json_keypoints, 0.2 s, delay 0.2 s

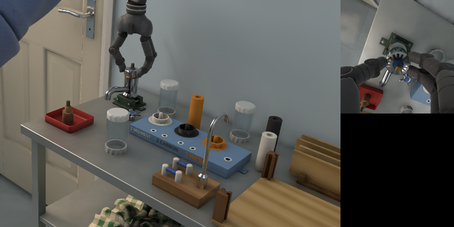R 894 20 943, 1 0 -100, 36 -93 1, 38, tips 0 -31 175, 15 29 177, -15 30 178. Camera -181 -831 1425, 77 49 -42, 58 -81 11
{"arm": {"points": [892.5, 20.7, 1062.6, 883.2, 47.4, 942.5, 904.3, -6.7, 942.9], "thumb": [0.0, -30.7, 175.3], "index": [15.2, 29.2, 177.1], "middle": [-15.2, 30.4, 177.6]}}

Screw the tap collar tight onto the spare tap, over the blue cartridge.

{"arm": {"points": [895.6, 20.4, 1060.2, 905.3, 39.7, 940.2, 886.3, 1.0, 940.2], "thumb": [0.0, 2.4, 161.1], "index": [15.2, 2.5, 168.0], "middle": [-15.2, 2.0, 167.7]}}
